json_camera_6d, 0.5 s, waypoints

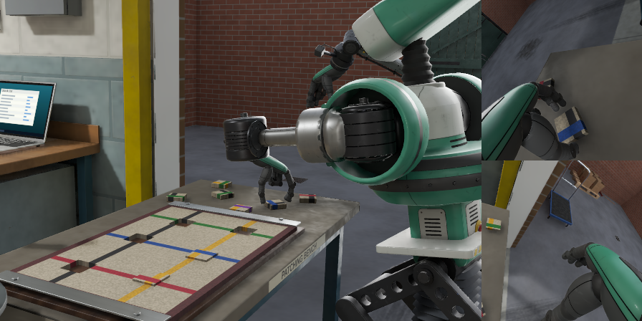R 249 -169 1721, -2 98 22, -50 -20 84, 96, tips 15 -12 123, 21 106 124, 4 106 125, -13 107 122, -28 104 102. L 100 107 1596, 0 98 21, -94 7 -34, 61, tips 15 -8 124, 24 -85 126, 7 -85 125, -10 -41 66, -21 -39 59. Base. Camera 1248, 2 -98 -20
{"right": {"position": [0.249, -0.169, 1.721], "rotation": [-0.864, 0.089, -0.495, -0.502, -0.199, 0.842], "gripper": 0.096, "thumb": [0.015, -0.012, 0.123], "index": [0.021, 0.106, 0.124], "middle": [0.004, 0.106, 0.125], "ring": [-0.013, 0.107, 0.122], "little": [-0.028, 0.104, 0.102]}, "left": {"position": [0.100, 0.107, 1.596], "rotation": [0.350, 0.196, -0.916, -0.937, 0.075, -0.342], "gripper": 0.061, "thumb": [0.015, -0.008, 0.124], "index": [0.024, -0.085, 0.126], "middle": [0.007, -0.085, 0.125], "ring": [-0.010, -0.041, 0.066], "little": [-0.021, -0.039, 0.059]}, "base": [0.000, 0.000, 0.000]}

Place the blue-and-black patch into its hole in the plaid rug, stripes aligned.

{"right": {"position": [0.249, -0.169, 1.721], "rotation": [-0.864, 0.089, -0.495, -0.502, -0.199, 0.841], "gripper": 0.096, "thumb": [0.015, -0.012, 0.123], "index": [0.021, 0.106, 0.124], "middle": [0.004, 0.106, 0.125], "ring": [-0.013, 0.107, 0.122], "little": [-0.028, 0.104, 0.102]}, "left": {"position": [0.100, 0.122, 1.599], "rotation": [0.350, 0.197, -0.916, -0.937, 0.074, -0.342], "gripper": 0.061, "thumb": [0.015, -0.008, 0.124], "index": [0.024, -0.085, 0.126], "middle": [0.007, -0.085, 0.125], "ring": [-0.010, -0.041, 0.065], "little": [-0.021, -0.039, 0.059]}, "base": [0.000, 0.000, 0.000]}
